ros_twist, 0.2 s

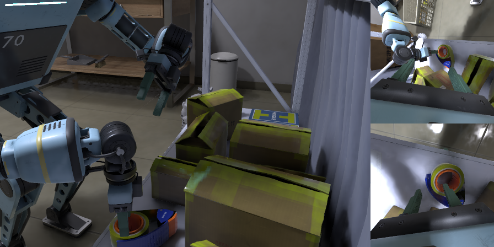R 519 -106 402, -1 0 -100, -58 81 1, 54. L 466 89 622, 1 -71 -71, -1 71 -71, 85. Base. Camera 917 -535 899, -44 80 -40, 88 48 0

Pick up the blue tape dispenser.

right_twist: {linear: {x: 0.000, y: 0.001, z: -0.122}, angular: {x: 0.00, y: 0.00, z: 0.02}}
right_gripper: {position: 0.054}
left_twist: {linear: {x: 0.000, y: 0.000, z: 0.000}, angular: {x: 0.00, y: 0.00, z: 0.00}}
left_gripper: {position: 0.085}
cmd_vel: {linear: {x: 0.000, y: 0.000}, angular: {z: 0.00}}
